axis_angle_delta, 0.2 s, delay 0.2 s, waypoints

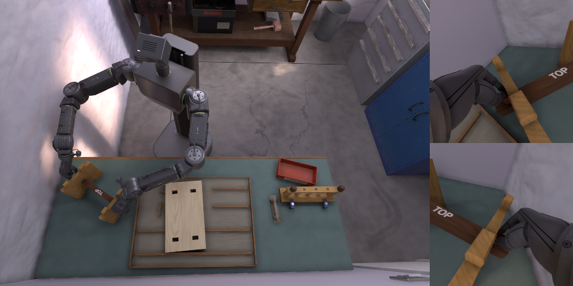R 662 -176 129, 3 34 -94, 100 -7 0, 0, tips 13 32 104, 13 48 105, 6 38 53, -9 36 47, -18 35 42. L 682 100 141, -2 -34 -94, -100 7 -1, 0, tips 11 -36 103, 15 -44 105, 5 -38 53, -9 -35 47, -18 -35 43. Base. Camera 675 563 1306, -40 -16 -90, -46 89 5

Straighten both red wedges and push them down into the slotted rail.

right position: 0.2 0.1 -0.8; rotation: -0.19 0.98 0.04 0.4; gripper: 0.0; thumb: 0.3 3.1 -1.7; index: 0.6 -3.0 -1.8; middle: 0.0 -0.1 0.0; ring: 0.1 -0.1 0.1; little: 0.1 -0.1 0.1
left position: 0.1 0.1 -1.7; rotation: 0.91 0.41 -0.06 1.0; thumb: 0.6 -2.8 -1.7; index: 0.5 2.7 -1.8; middle: 0.0 0.0 0.0; ring: 0.1 0.1 0.1; little: 0.0 0.0 0.0
base: 0.0 0.0 0.0
